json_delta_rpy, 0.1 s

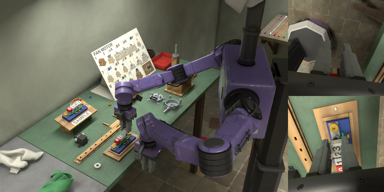R 541 14 902, 0 0 -100, -90 44 0, 22. L 398 281 941, 0 0 -100, 90 -44 0, 22. Base. Camera 256 1236 1916, 13 -82 -55, -99 -15 -1

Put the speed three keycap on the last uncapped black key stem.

{"right": {"grip": 0.00}}
